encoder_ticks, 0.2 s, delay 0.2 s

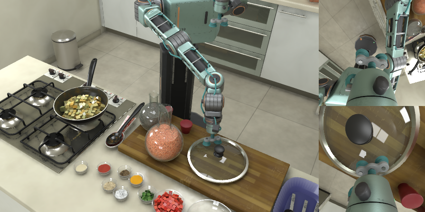R joints 92 -13 22 21 38 -49 -23, 767 -99 49, 24 0 -97, 1 -100 0, 40. L joints 158 -10 42 76 38 -78 5, 488 -20 433, 0 0 -100, 0 -100 0, 40. Torso joints 745. Camera 1607 -517 999, -75 17 -64, 21 98 1
3094,1901,2294,2292,2479,1489,1788,40,3842,1929,2526,2914,2486,1162,2102,40,745

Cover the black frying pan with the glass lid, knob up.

3093,1901,2292,2291,2478,1488,1790,0,3841,1929,2526,2913,2486,1161,2101,40,745
